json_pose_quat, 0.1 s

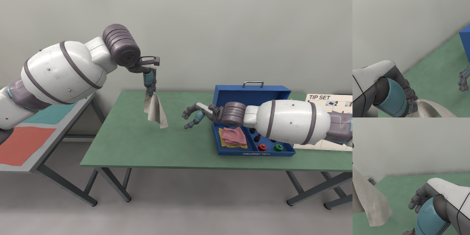R 698 -54 141, -3 70 -71, 100 5 1, 55, tips 21 20 154, 30 96 155, 6 96 155. L 727 116 307, 0 -1 -100, -99 15 0, 0, tips 21 -47 154, 30 -62 155, 6 -60 154. Base. Head 0 44. Camera 198 0 646, 72 0 -69, 0 -100 0
{"right": {"position": [0.698, -0.054, 0.141], "rotation": [0.273, -0.636, -0.672, -0.263], "gripper": 0.055, "thumb": [0.021, 0.020, 0.154], "index": [0.030, 0.096, 0.155], "middle": [0.006, 0.096, 0.155]}, "left": {"position": [0.727, 0.116, 0.307], "rotation": [0.001, 0.653, -0.757, 0.003], "gripper": 0.000, "thumb": [0.021, -0.047, 0.154], "index": [0.030, -0.062, 0.155], "middle": [0.006, -0.060, 0.154]}, "base": [0.000, 0.000, 0.000], "head": [0.000, 0.767]}

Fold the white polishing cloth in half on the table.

{"right": {"gripper": 0.056}, "left": {"thumb": [0.024, -0.074, 0.143], "index": [0.029, -0.044, 0.147], "middle": [0.006, -0.053, 0.151]}}
